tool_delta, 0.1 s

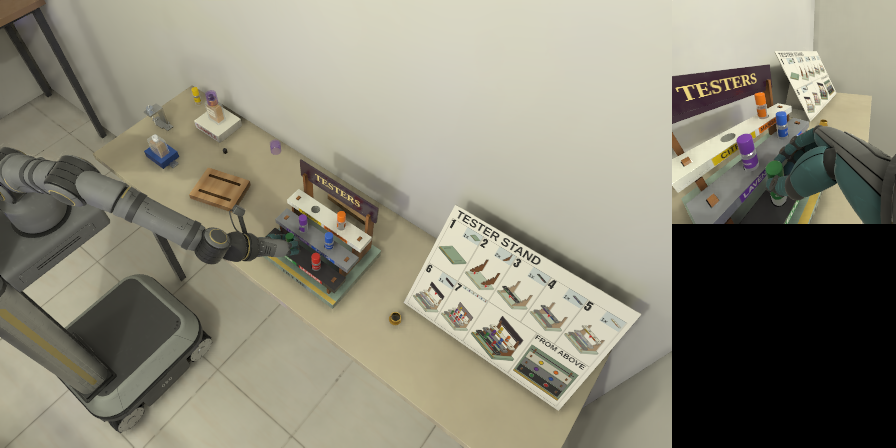R -115 1055 672, 27 67 69, 92 4 -40, 15, tips 12 26 105, 19 54 104, 3 53 103. Base. Camera 1171, 0 83 56, 100 0 0

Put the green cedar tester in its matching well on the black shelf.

R495500505500500500486t501512497i500495499m501494498 B500500500
